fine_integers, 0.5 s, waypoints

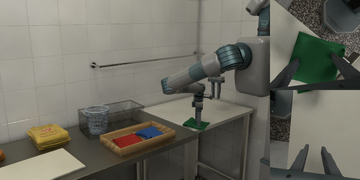R 629 -330 143, -4 0 -100, 100 7 -4, 40. L 528 -35 15, 0 1 -100, -78 62 0, 105. Base. Camera -767 1295 710, 83 -51 -24, -53 -85 -2
62861,-32971,14255,-21282,-22763,416,4024,52794,-3486,1548,-13633,28293,89,10513,0,0,0

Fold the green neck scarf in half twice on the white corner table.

62867,-32979,14251,-21271,-22749,424,4024,51002,-4527,1508,-9068,30052,92,10513,16,4,0
